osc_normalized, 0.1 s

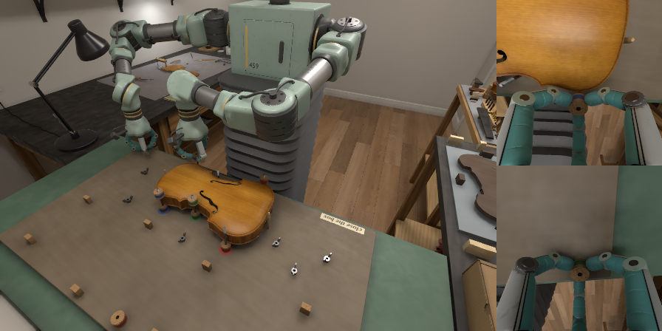R 352 -397 839, 0 0 -100, -57 -82 0, 22, tips 0 -18 133, 17 10 133, -17 10 133. L 365 -118 914, 0 0 -100, 55 -84 0, 20, tips 0 18 131, 16 -10 131, -15 -10 132. Base. Camera 845 346 1392, -68 -38 -62, -49 87 0

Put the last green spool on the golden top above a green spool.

[0.000, 0.000, 0.000, 0.000, 0.000, 0.000, 0.89, 0.000, 0.023, -0.011, -0.030, -0.017, -0.017, 0.029, -0.022, -0.011, 0.001, 0.005, -0.020, 0.000, 0.000, 0.000, 0.93, 0.000, 0.000, 0.000, 0.000, 0.000, 0.000, 0.000, 0.000, 0.000, 0.000, 0.000, 0.000]
